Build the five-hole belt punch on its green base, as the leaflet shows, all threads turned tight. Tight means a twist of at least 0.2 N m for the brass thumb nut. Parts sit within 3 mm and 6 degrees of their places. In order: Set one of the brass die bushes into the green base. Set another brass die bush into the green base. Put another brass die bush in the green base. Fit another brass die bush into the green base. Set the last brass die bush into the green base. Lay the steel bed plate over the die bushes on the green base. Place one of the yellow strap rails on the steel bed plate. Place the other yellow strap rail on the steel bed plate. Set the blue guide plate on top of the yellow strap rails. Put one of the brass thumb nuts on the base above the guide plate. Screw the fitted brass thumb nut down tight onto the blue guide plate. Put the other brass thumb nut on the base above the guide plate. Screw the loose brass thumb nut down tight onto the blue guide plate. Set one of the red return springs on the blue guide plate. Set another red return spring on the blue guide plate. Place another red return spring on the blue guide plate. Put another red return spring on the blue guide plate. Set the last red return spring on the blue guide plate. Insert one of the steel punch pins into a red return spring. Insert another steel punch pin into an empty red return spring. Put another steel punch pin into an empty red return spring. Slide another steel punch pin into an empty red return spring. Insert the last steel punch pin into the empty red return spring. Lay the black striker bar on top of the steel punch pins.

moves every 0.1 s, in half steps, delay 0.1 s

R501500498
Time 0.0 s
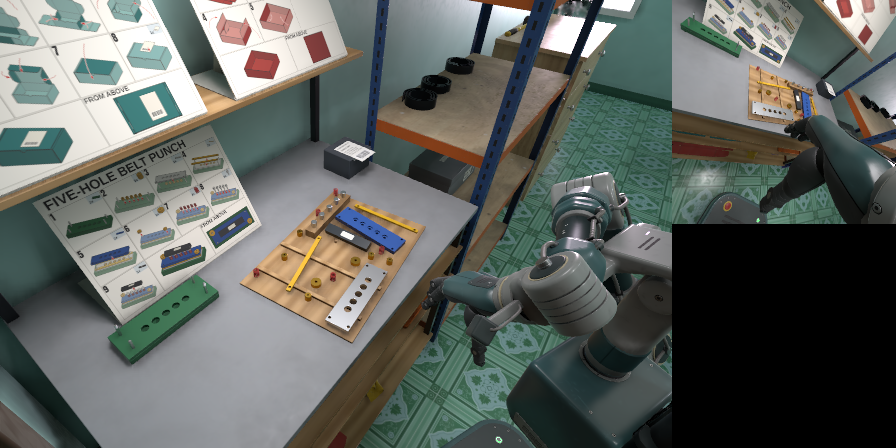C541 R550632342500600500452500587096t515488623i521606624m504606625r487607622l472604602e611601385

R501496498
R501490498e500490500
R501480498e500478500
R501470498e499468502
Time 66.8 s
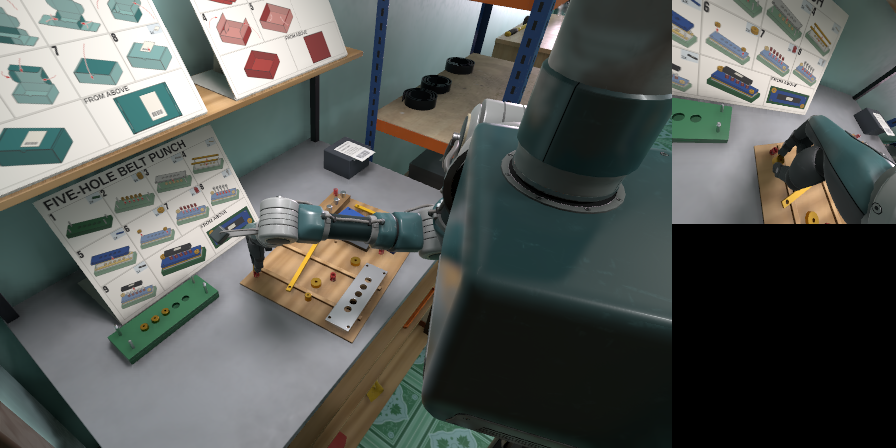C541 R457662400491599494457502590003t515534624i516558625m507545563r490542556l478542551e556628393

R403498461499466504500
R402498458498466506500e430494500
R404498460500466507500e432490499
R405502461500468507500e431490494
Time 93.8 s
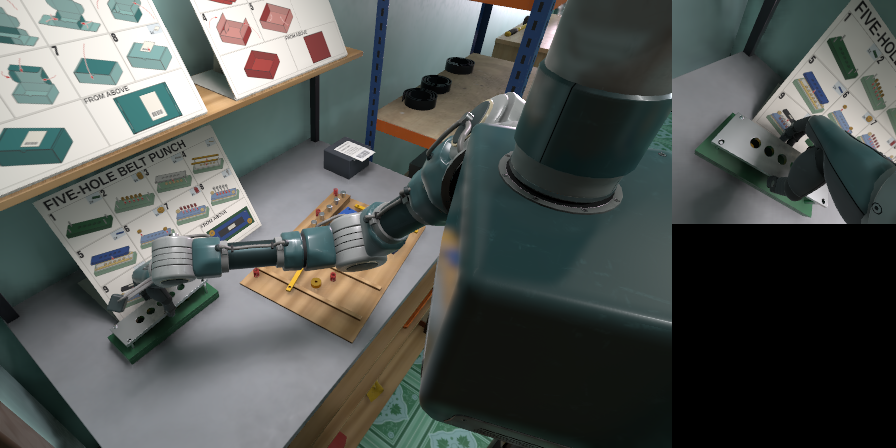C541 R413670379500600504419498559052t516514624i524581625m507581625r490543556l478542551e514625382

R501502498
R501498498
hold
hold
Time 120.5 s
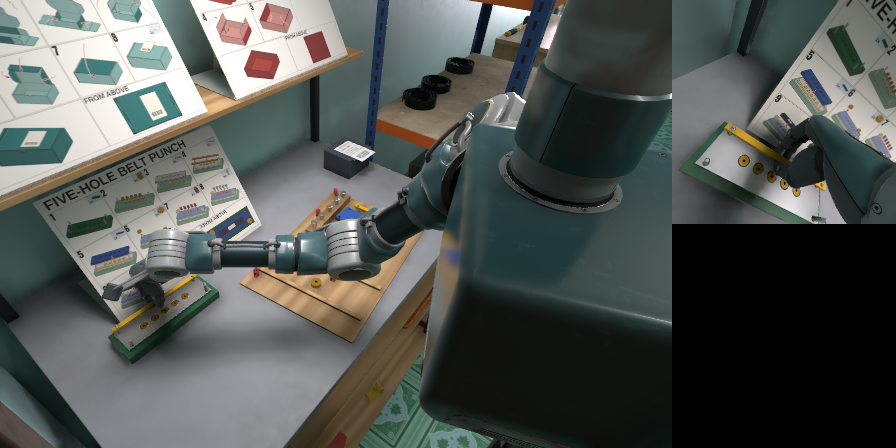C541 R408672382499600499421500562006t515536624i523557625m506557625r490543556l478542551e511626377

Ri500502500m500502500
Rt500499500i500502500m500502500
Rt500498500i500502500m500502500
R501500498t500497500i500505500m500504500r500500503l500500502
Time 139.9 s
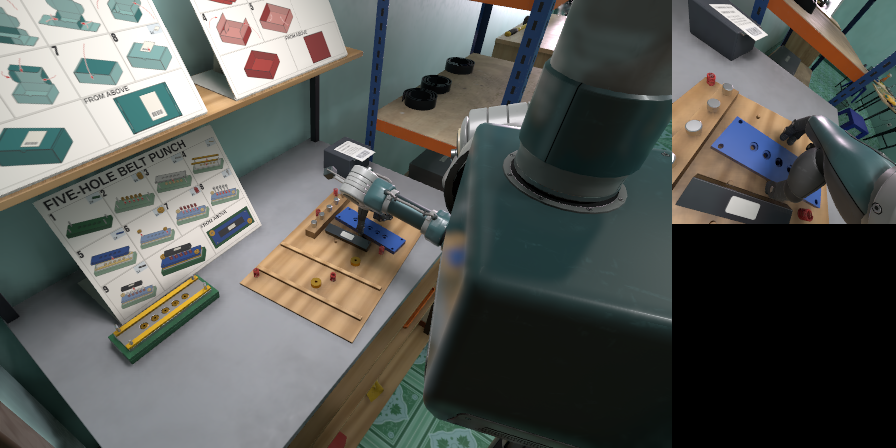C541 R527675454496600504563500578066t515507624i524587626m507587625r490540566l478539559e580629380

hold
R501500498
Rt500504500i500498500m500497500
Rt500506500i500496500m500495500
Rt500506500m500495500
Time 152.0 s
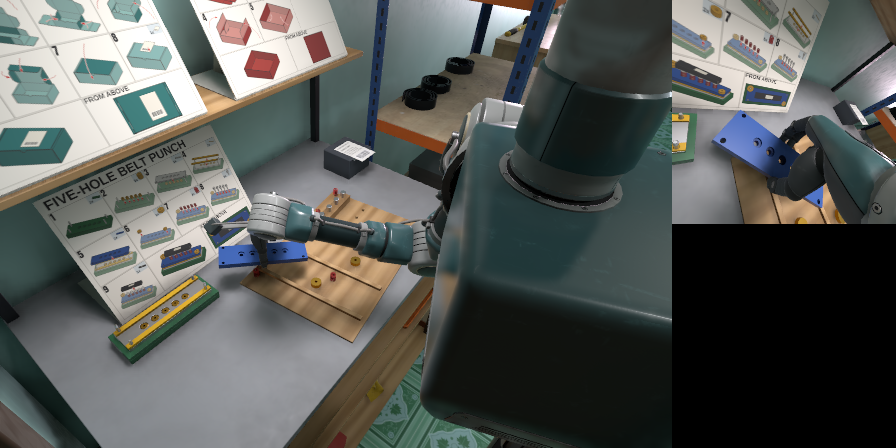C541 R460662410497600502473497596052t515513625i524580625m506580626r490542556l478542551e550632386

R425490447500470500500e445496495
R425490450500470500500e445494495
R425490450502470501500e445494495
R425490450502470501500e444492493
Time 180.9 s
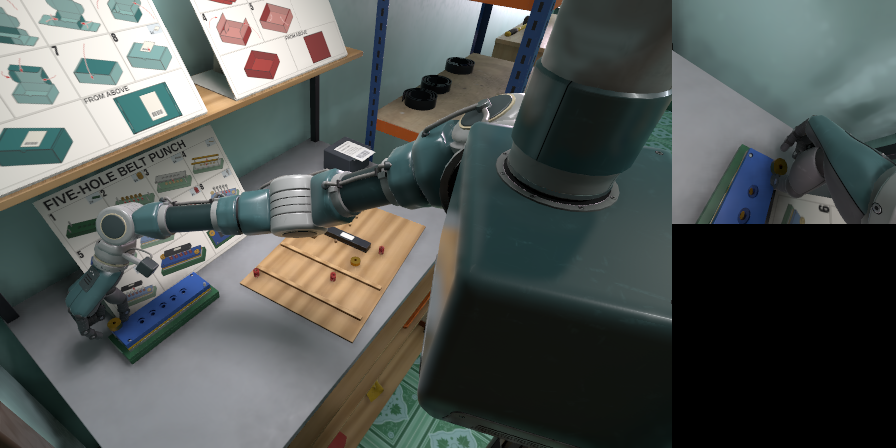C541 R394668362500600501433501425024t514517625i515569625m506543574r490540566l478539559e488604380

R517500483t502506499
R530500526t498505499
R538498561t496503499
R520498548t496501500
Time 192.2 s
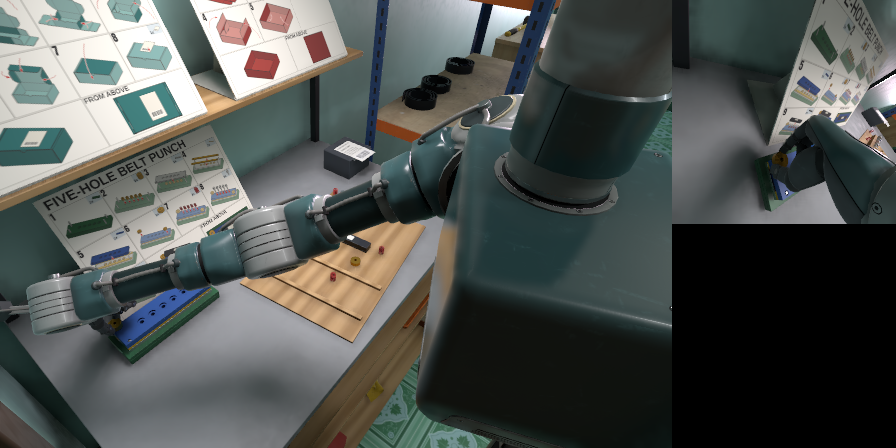C541 R394668365499600502486498599008t517530624i515562626m506545563r490543556l478542551e479602357

hold
R504498498500500500500
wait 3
Rt503530488i506470486
Rt501515495i502485495
Rt500499500i500500501
Ri500501500
Rt501499500i500501500
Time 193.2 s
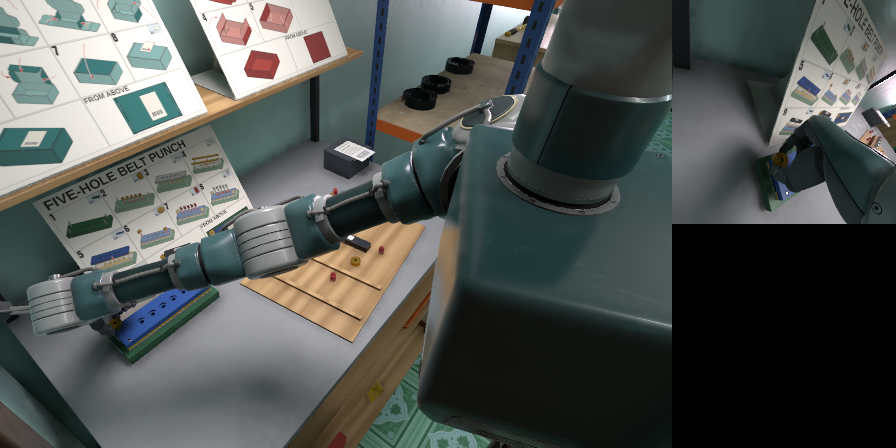C541 R394668365499600502485498599010t517529624i515564626m506545563r490543556l478542551e479602357

Rt500499500i500501499
Rt500497500i500502500
R501498498t499493499i500507499m500500502r500499502l500499501
Rt499494500m500499507r500498506l501498505
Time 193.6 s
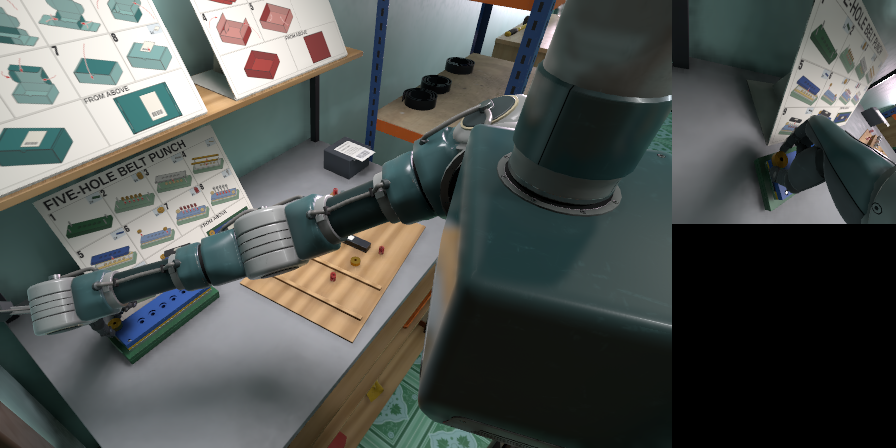C541 R395668365499600502486498599015t517526625i515567626m506545563r490543556l478542551e479602357

Rt499497500i500504500m500500507r500499504l501499504
Rt499500500m500500506r500499506l501499506
Rt499501500m500500505r500499505
Ri500499500r500499505l500499504
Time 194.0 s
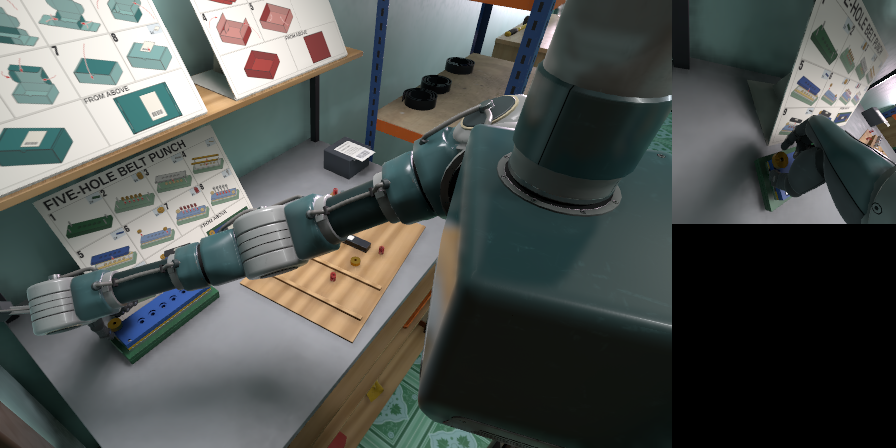C541 R394668365499600502485498599021t516522624i515572626m506544571r490541562l479539557e479602357

Rr500500502l500500502
Rr500500501
hold
Rm500500501
hold
R504498501498500499500
hold
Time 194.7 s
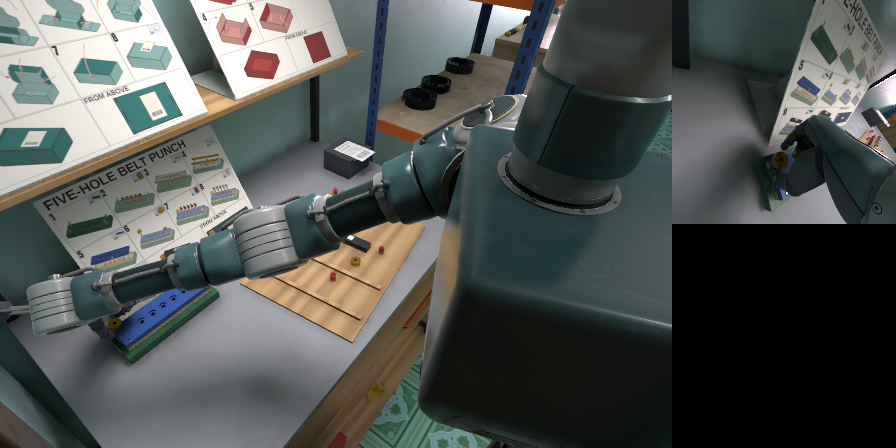C541 R394668365499600502485498599020t515522624i515572626m507544574r490540566l479539560e479602357

R503498500498500499500
hold
hold
R504496498500490500500t500499500i500501500
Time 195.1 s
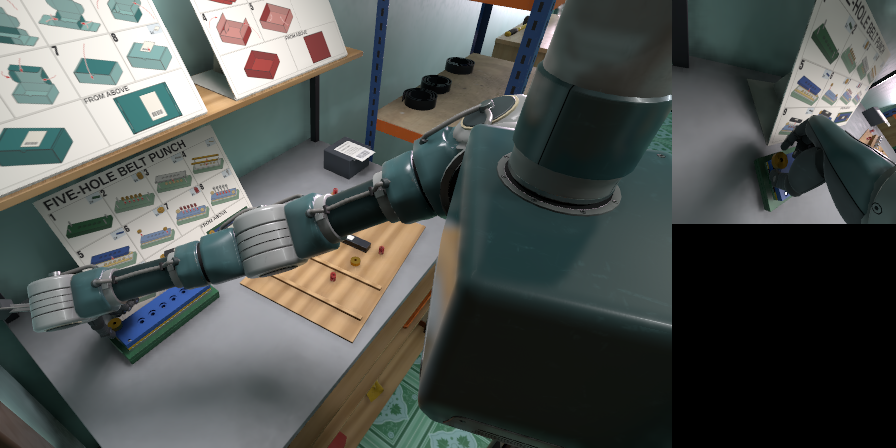C541 R395668366500600500486500599020t515522624i515572626m507544574r490540566l479539560e479602357

R505496496500478500500e513512534
R507498497500472500500
R504498498500470500500
R502500497500468500500
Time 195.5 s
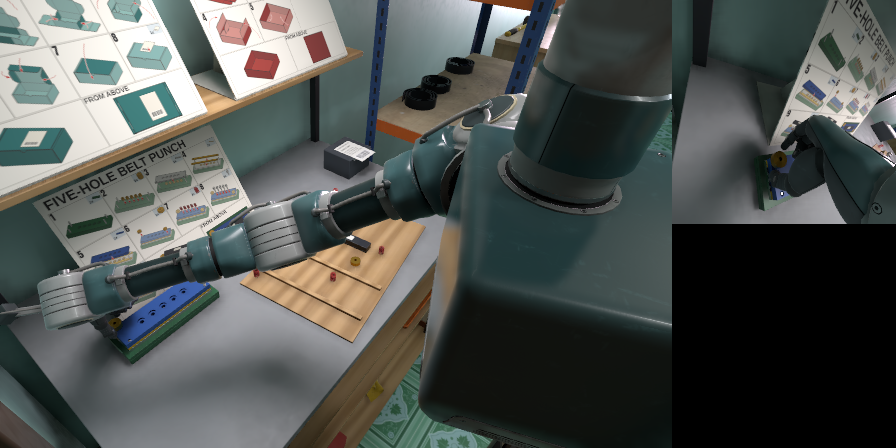C541 R395668365500600500470500595022t515522624i515573626m507544574r490540566l479539560e482604363

R502500497500464500500
R502500497500460500500
R501498498500460500500
R502498497500460500500e519504540
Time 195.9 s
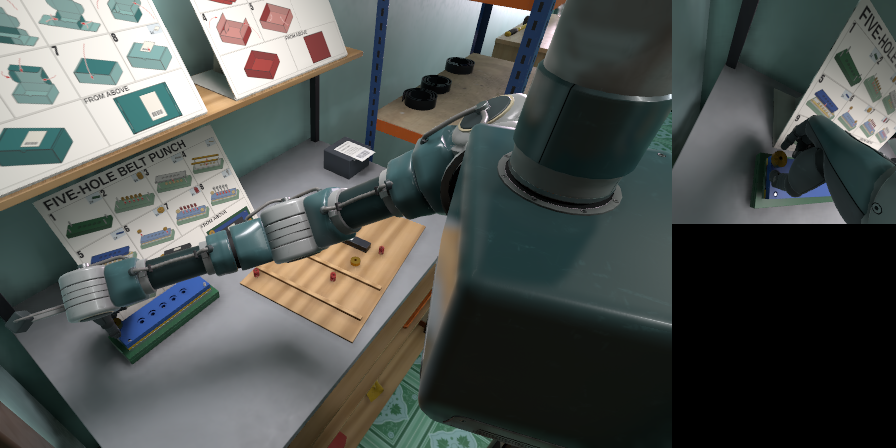C541 R395668365500600500446500584022t515521624i515573626m507544574r490540566l479539560e487608371

R502498497502460501500
R501498498500462500500
R502500497500462500500
R501498498500460500500
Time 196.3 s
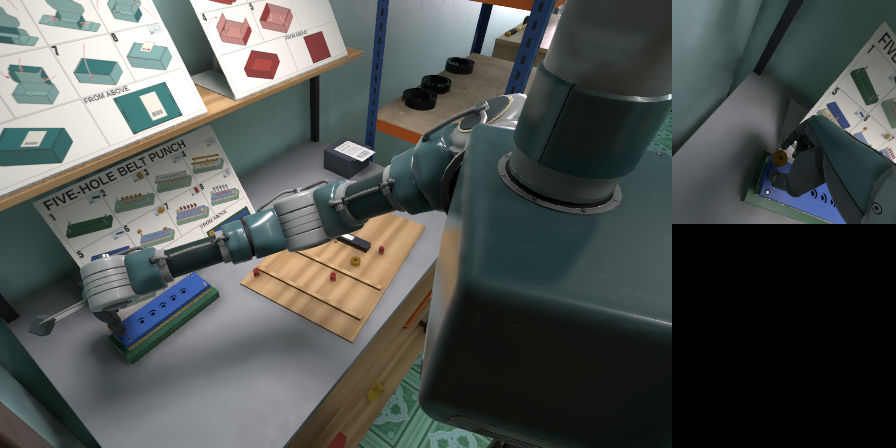C541 R395668365501600501424500565022t515521624i515573626m507544574r490540566l479539560e491609379

R501500498500460500500
R501498498499460502500
R502498497499460502500
R502498497500462500500
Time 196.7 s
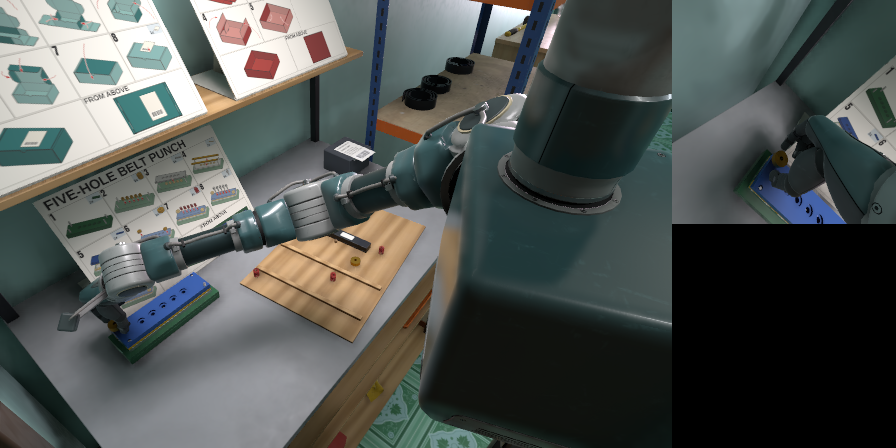C541 R395668365500600500408500540022t515521624i515573626m507544574r490540566l479539560e494609385

R501500498500462500500
R501500498500460500500
R501498498500460500500
R501496498500460500500
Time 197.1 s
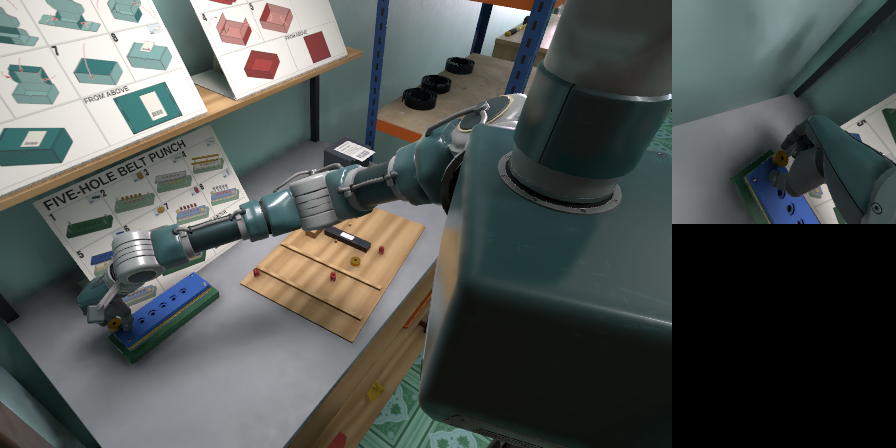C541 R396668365500600501401500512022t515521624i515573626m507544574r490540566l479539560e496607390

R501498498500462500500
R502500497500462500500
R502500497500460500500
R501498498500460500500
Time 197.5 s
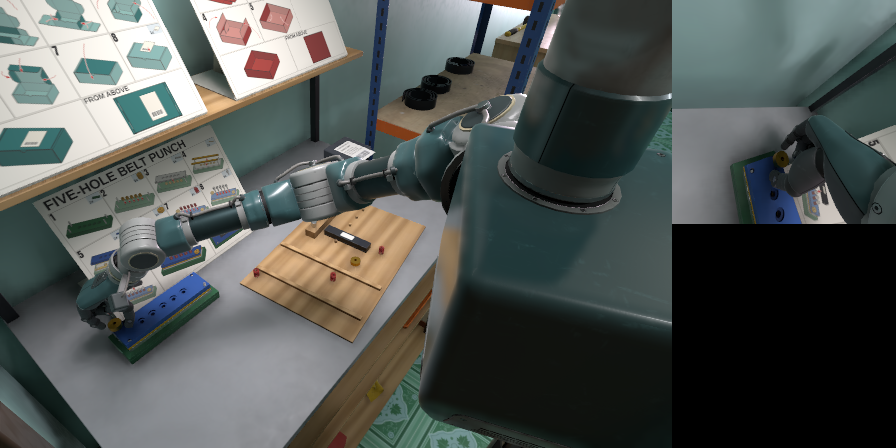C541 R396668364501600500401501484022t515521624i515573626m507544574r490540566l479539560e496604393

R501498498500460500500
R502498497500460500500
R502496497500460500500
R502498497500460500500
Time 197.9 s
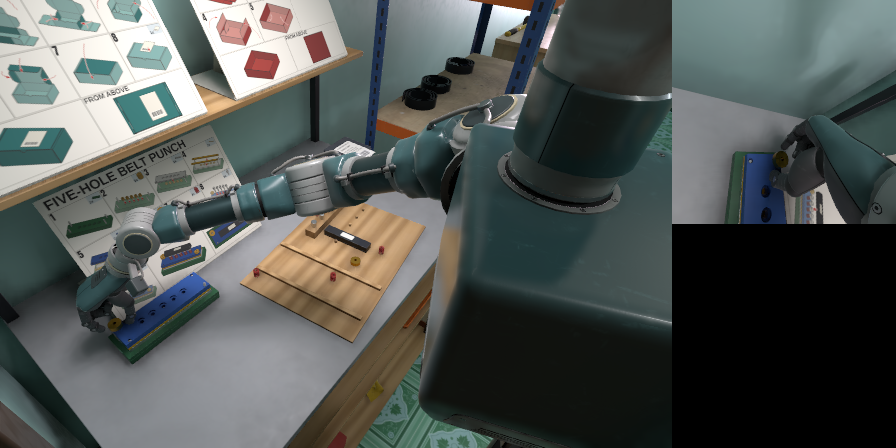C541 R396668365501600500409501459022t515521624i515573626m507544574r490540566l479539560e495602393

R503500495500460500500
R502500497500466500500
R502498497500472500500
R502498497500476500500
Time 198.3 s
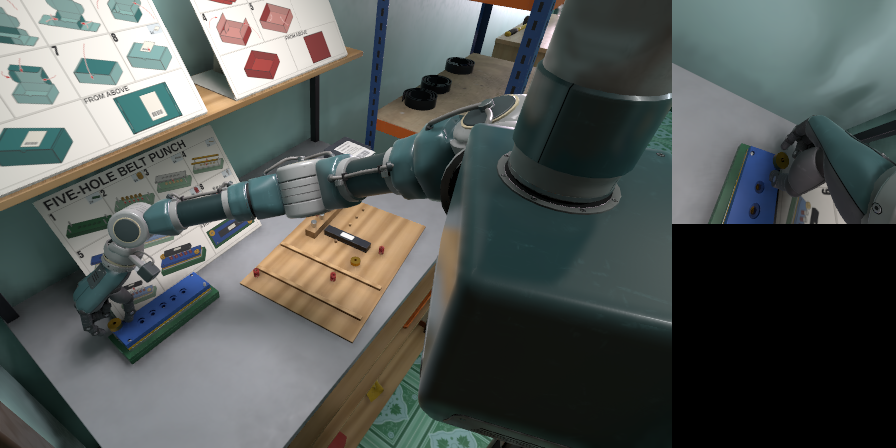C541 R395668365501600500425500434022t515521624i515573626m507544574r490540566l479539560e491601390

R502498497502478501500
R504498498502486501500
hold
hold
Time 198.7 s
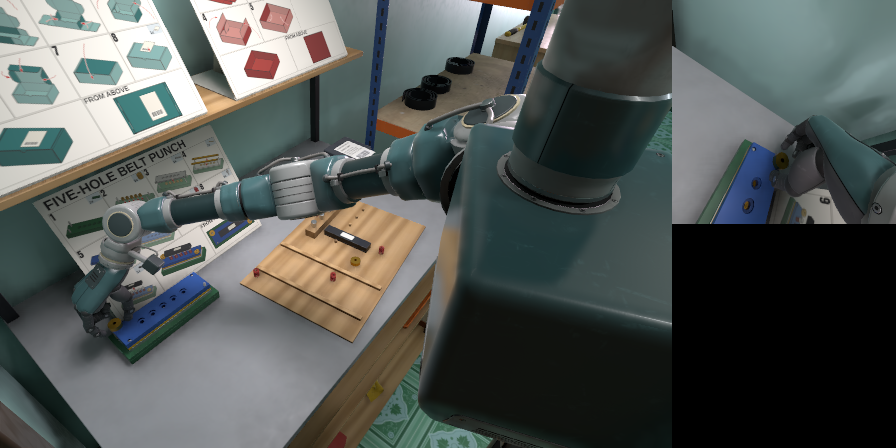C541 R396668364500600500434500425022t515521624i515573626m507544574r490540566l479539560e488599387

R501498498t500503500i500496500
Rt500505500i500494500
Ri500494500
Rt500504500i500494500
Rt499504500i500494500
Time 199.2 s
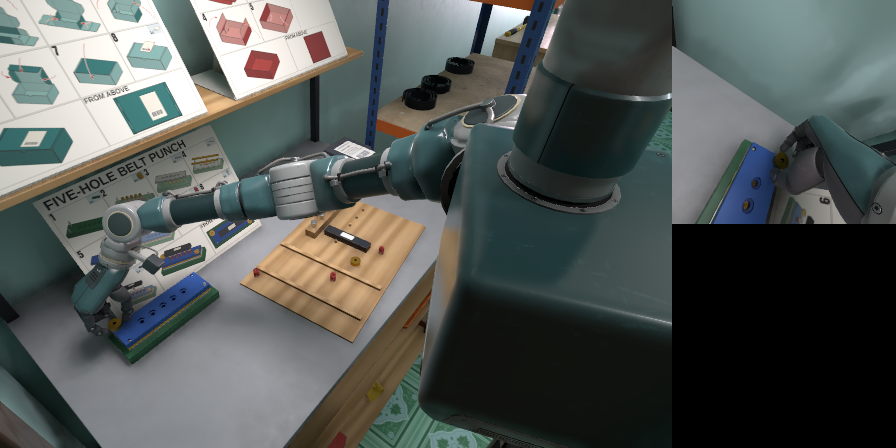C541 R395668365500600500434500425015t516526624i515567626m507544574r490540566l479539560e488599387

Rt499504500i500494500
Rt500501500i500497499
Rt501512497i502486496m500500498r500500499l500500499
Rt502524492i504476490m500500497r500500497l501500497
Rt503532487i506468485m500500497
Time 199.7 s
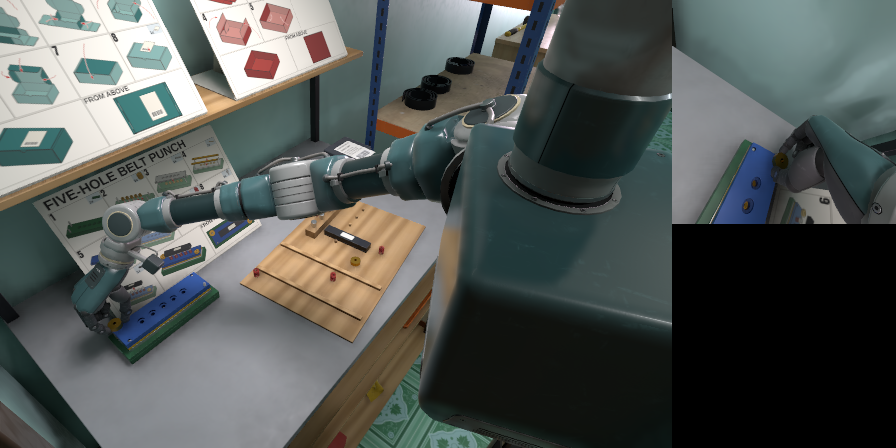C541 R395668364500600500434500425011t515528625i515563626m507544574r490540566l478539559e488599387

Rm500500497r500500497l501501497
Rt504532487i506468485m500500497r500500497
Rm500500497l500500498
Rm500500497r500500497l500500498
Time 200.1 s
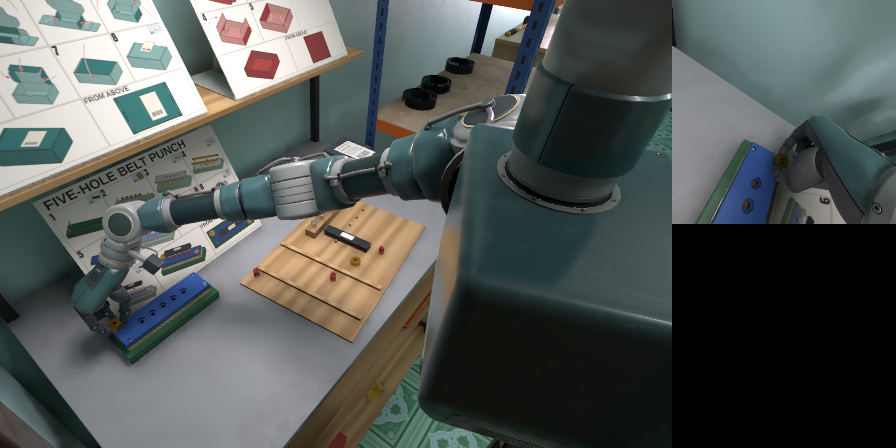C541 R395668365500600500434500425009t515529624i516562626m507544570r490540562l479540556e488599387

hold
Rm500500497r500501497l500501498
hold
R504498498500502500500m500500497l500501498
R504498498500516500500m500500497r499501498
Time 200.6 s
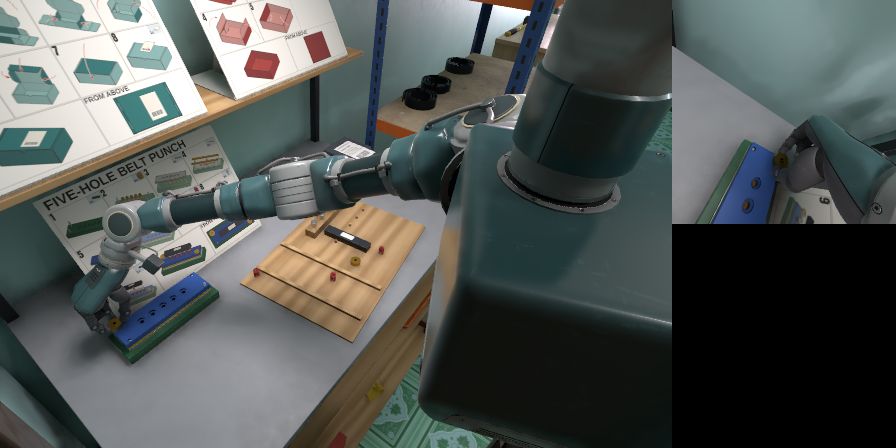C541 R395668365500600500434500425009t515529624i516562626m507544566r490541558l479541553e488599387

R501498498500530500500
R503498500500538500500
R503498500500540500500t506532487m500501500r500502499l500501499
R500498500500540500500e513498519
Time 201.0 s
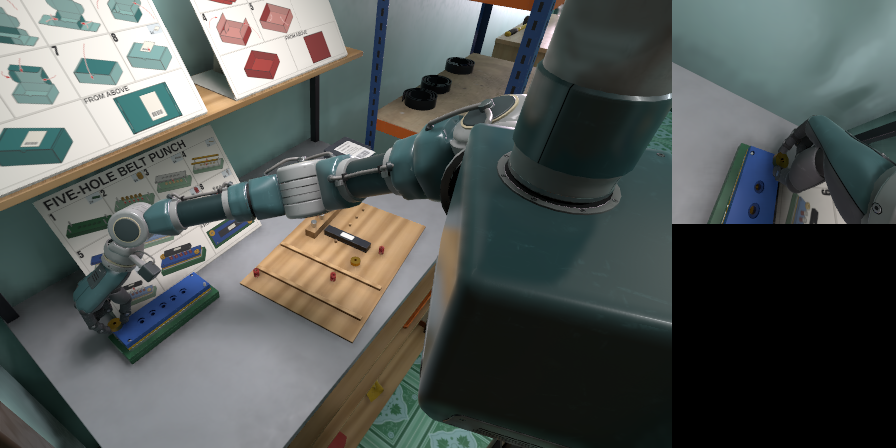C541 R395668364500600500424500435009t513529624i516562626m507544563r490542556l478541551e492601391

R500498500500540500500t510531487
R502498501500540500500
R502498501501540498500
R502498501503540500500t511532487
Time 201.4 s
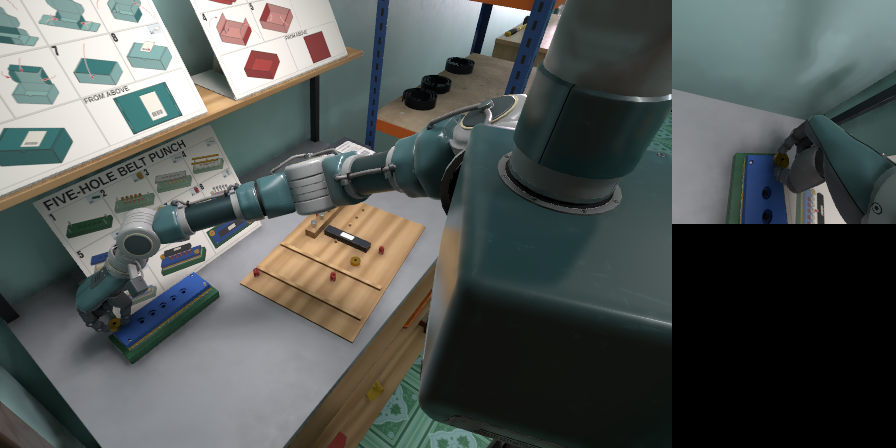C541 R396668364500600499407500463009t511529624i517562626m507545563r490543555l478542551e495601394

R502498504503540500500
R503498507500540500500t504529487
R503498507500540500500
R503498507503542500500
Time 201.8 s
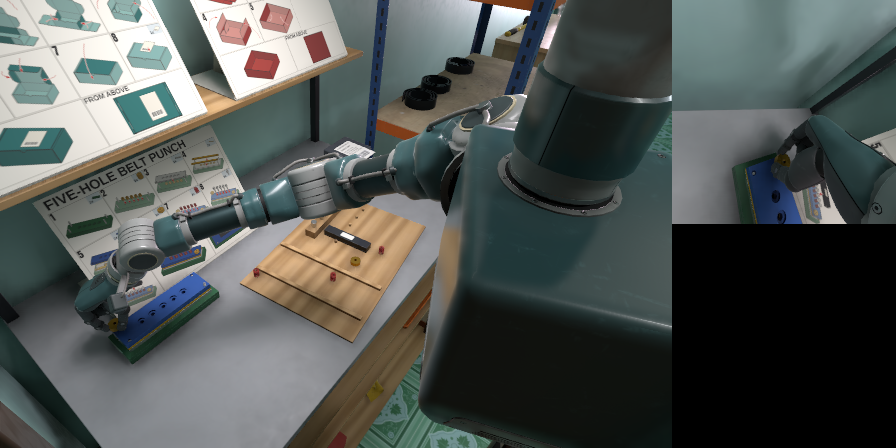C541 R395668363501600499401500490006t517532624i517560626m507545563r490543555l478542551e496604394

R504498508503540500500
R507500515504532498500t497517492
R511500512501522498500t497511495i504474486
R512500514501516498500t497512495i504474486
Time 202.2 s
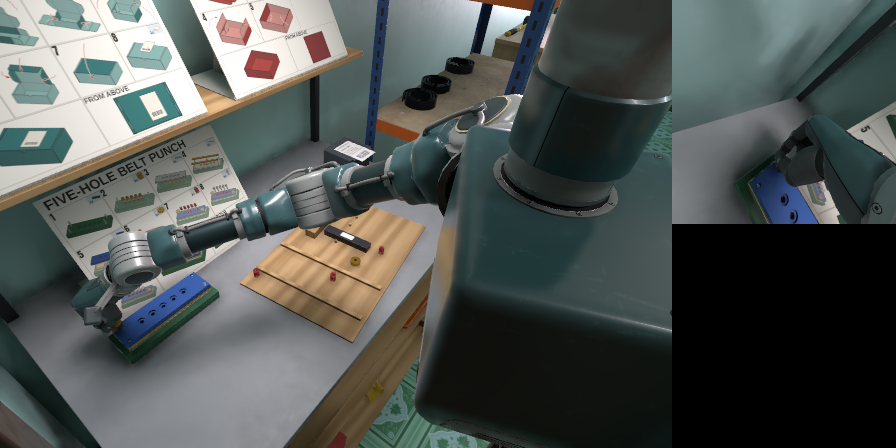C541 R394668362500600499401500515000t522549618i518553624m507545563r490543555l478542551e496606390

R512500514502514497500i504474486
R511502515502514497500t497512494
R513502516502516497500t498513493i505472485
R513502516504526498500t498514493
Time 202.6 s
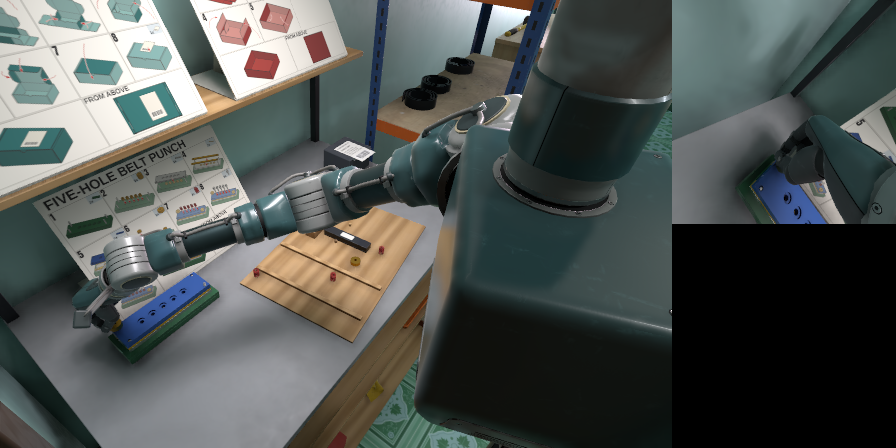C541 R394668362499600499403500525000t521549619i518553624m507545563r490543555l478542551e495607389

R515502518502536497500
R515502518502540497500
R516504519502542497500t498515492i505471484
R516504519502542497500e483498476
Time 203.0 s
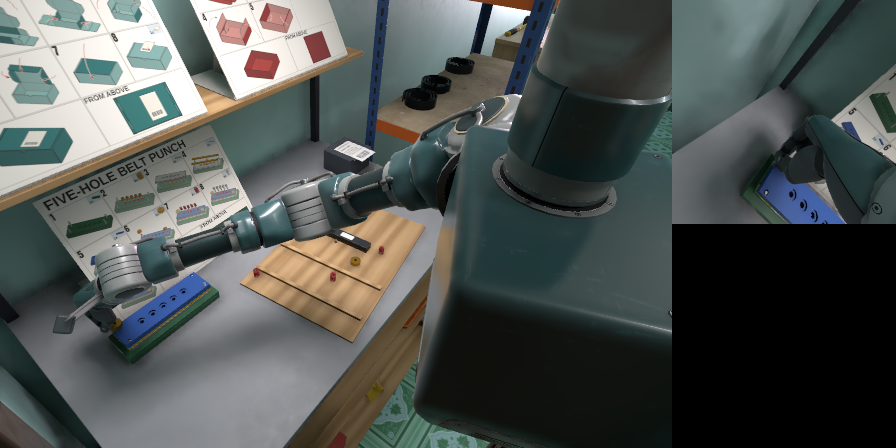C541 R394668362499600499409500542000t521550619i517553625m507545563r490543555l478542551e494609385

R515504520503528495500i505470484e487496484
R515504520t493491505i499499500m499498511r500497511l501497509e495498494
Rt492492505i499497500e500498500
Rt492494504
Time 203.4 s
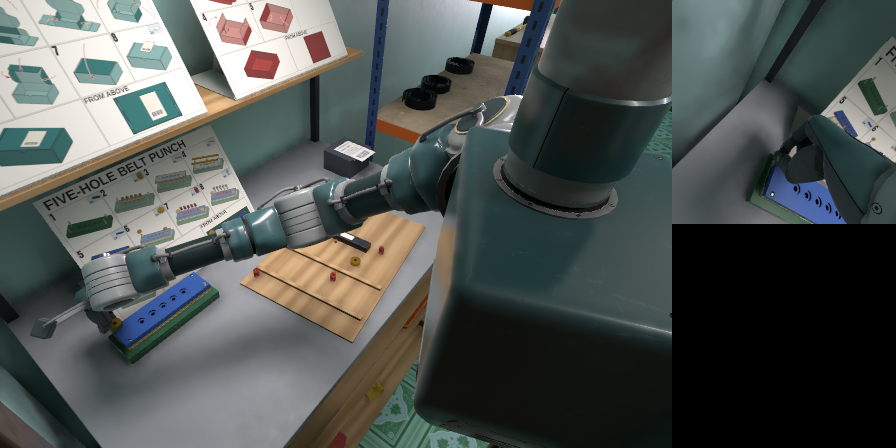C541 R394667362499600499420500560000t523548620i518554625m507544566r490542558l478541553e492609381

Rt495498501i499497499
R504498501500500500500t498503499i500493498m500501499r500500499l500500499
Rm500500497r500500497l500500498
Rl500500497
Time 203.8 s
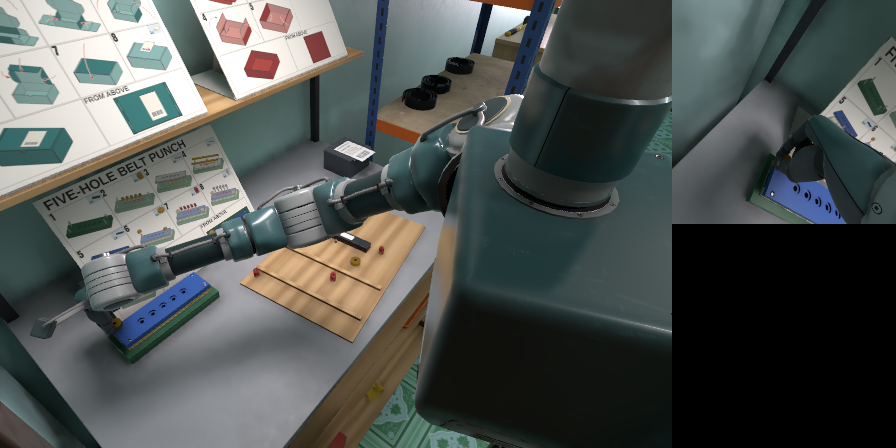C541 R394667362498600499420499560000t517542624i517554626m506543574r490540566l479539559e492609381

Rt499501499i500495498m501500497r500500497
Rl501501498
R501498498500500500500t500509496i502487495r500501498 B500500500
Rt502521490i505476488m500500498r500501498l500501498
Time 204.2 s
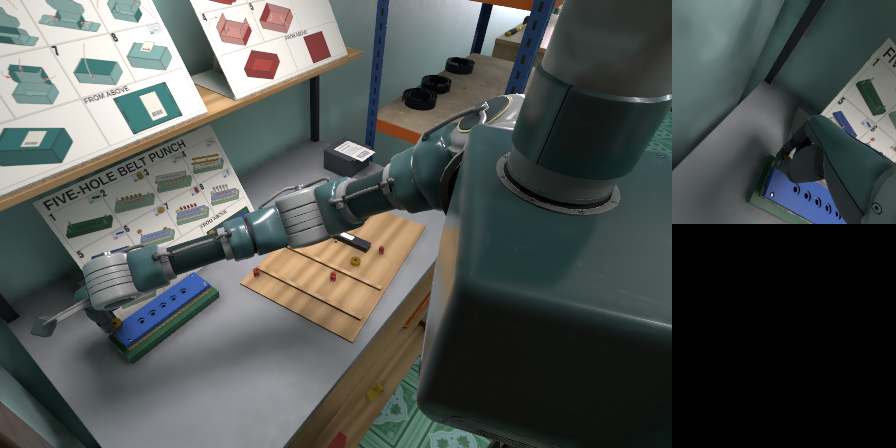C541 R394667362498600498420499560000t516543623i517553626m507544570r490540562l479540556e492609381

R504500498t503528486i506470483m500500497r500501497l500500498
Rm500500497l500500498
Rm500500497r500501497l500501498
Rm500500497l500501498
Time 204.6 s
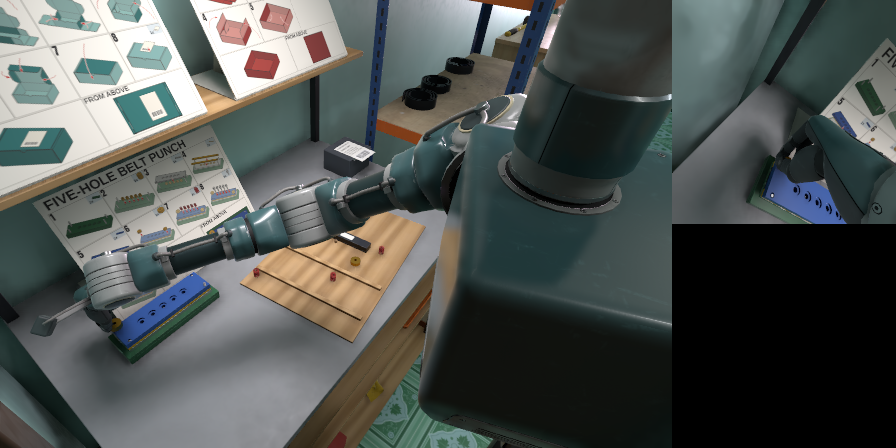C541 R393666362497600498420499560000t516544623i517551625m507544567r490541559l479540554e492609380

R501498498500500500500r500501498l500501498
Rt504526485i507470483m500501498r500501498
Rt504525485i507471483
hold
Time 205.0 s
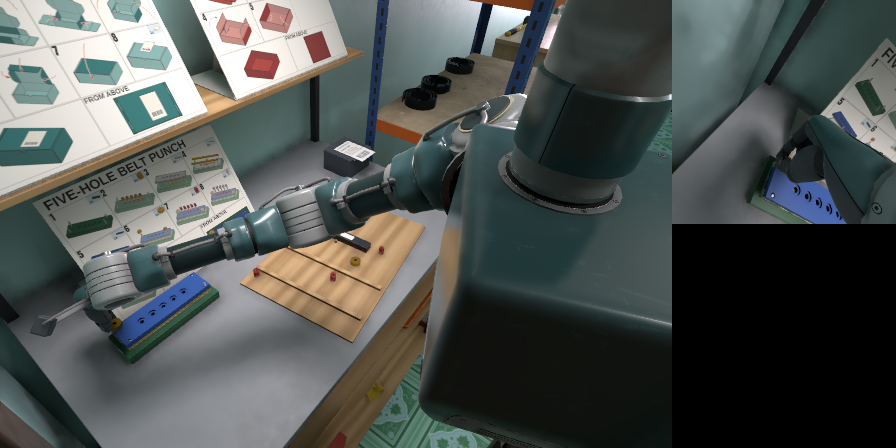C541 R393666362497600498420499560000t515544623i517552626m507544563r490543556l478542551e492609380

Rt504524485i507472483
Rt503520487i506476486
Rt501503495i503493496m500500502r500499504l500500502
Rt500481501i500516502m500499507l501497504
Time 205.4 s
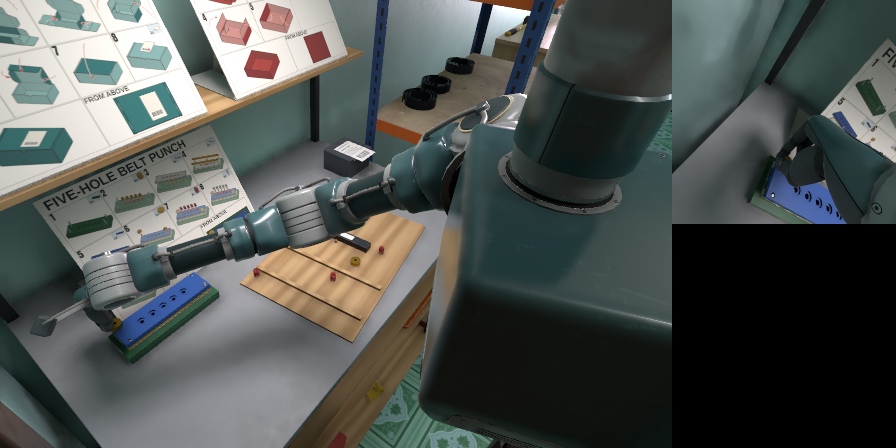C541 R393666362497600498420499560000t515543621i517551625m507545563r490543556l478542551e492609380

Rt499473502i498526503m500497508r500498505l501498507
Rt499478503i497523503m499499508r500499503
Rt500490501i498510500l500500504
Rt501498501r500500502
